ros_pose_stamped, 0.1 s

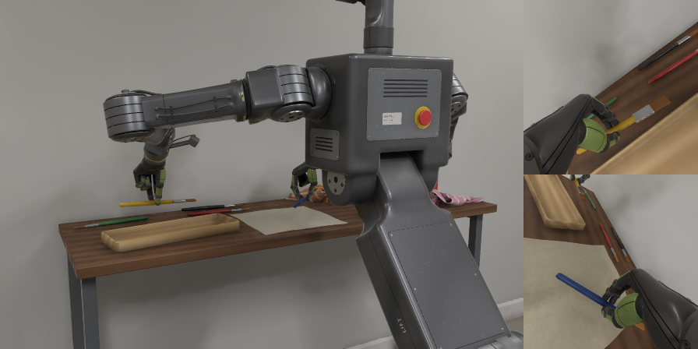R 463 -90 62, 0 0 -100, 76 65 0, 8, tips 15 34 124, 24 57 126, 6 57 125, -10 43 56, -22 41 51. L 513 374 91, 0 0 -100, -100 -5 0, 8, tips 16 -34 124, 24 -57 126, 7 -58 125, -10 -43 56, -22 -42 51. Base. Camera -835 729 376, 88 -45 -16, -46 -89 0
right_pose: {position: {x: 0.4629, y: -0.0902, z: 0.0625}, orientation: {x: -0.420, y: -0.908, z: 0.000, w: 0.000}}
right_gripper: {position: 0.0078}
right_thumb: {thumb_x: 0.0152, thumb_y: 0.0341, thumb_z: 0.1242}
right_index: {index_x: 0.0238, index_y: 0.0567, index_z: 0.1259}
right_middle: {middle_x: 0.0065, middle_y: 0.0572, middle_z: 0.1251}
right_ring: {ring_x: -0.0101, ring_y: 0.0430, ring_z: 0.0559}
right_little: {little_x: -0.0218, little_y: 0.0414, little_z: 0.0511}
left_pose: {position: {x: 0.5129, y: 0.3736, z: 0.0908}, orientation: {x: 0.723, y: -0.691, z: 0.001, w: 0.001}}
left_gripper: {position: 0.0083}
left_thumb: {thumb_x: 0.0158, thumb_y: -0.0340, thumb_z: 0.1245}
left_index: {index_x: 0.0237, index_y: -0.0568, index_z: 0.1258}
left_middle: {middle_x: 0.0067, middle_y: -0.0578, middle_z: 0.1248}
left_ring: {ring_x: -0.0103, ring_y: -0.0427, ring_z: 0.0560}
left_little: {little_x: -0.0222, little_y: -0.0417, little_z: 0.0511}
base: {forward: 0.0000, left: 0.0000, turn_left: 0.000}

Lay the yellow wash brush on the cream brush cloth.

right_pose: {position: {x: 0.4612, y: -0.0790, z: 0.0585}, orientation: {x: -0.470, y: -0.882, z: 0.001, w: 0.000}}
right_gripper: {position: 0.0000}
right_thumb: {thumb_x: 0.0177, thumb_y: 0.0480, thumb_z: 0.1195}
right_index: {index_x: 0.0221, index_y: 0.0486, index_z: 0.1231}
right_middle: {middle_x: 0.0060, middle_y: 0.0512, middle_z: 0.1224}
right_ring: {ring_x: -0.0102, ring_y: 0.0432, ring_z: 0.0557}
right_little: {little_x: -0.0211, little_y: 0.0406, little_z: 0.0520}
left_pose: {position: {x: 0.5065, y: 0.3603, z: 0.0904}, orientation: {x: 0.723, y: -0.691, z: 0.001, w: 0.002}}
left_gripper: {position: 0.0000}
left_thumb: {thumb_x: 0.0181, thumb_y: -0.0469, thumb_z: 0.1210}
left_index: {index_x: 0.0220, index_y: -0.0496, index_z: 0.1227}
left_middle: {middle_x: 0.0060, middle_y: -0.0530, middle_z: 0.1232}
left_ring: {ring_x: -0.0106, ring_y: -0.0423, ring_z: 0.0558}
left_little: {little_x: -0.0219, little_y: -0.0419, little_z: 0.0511}
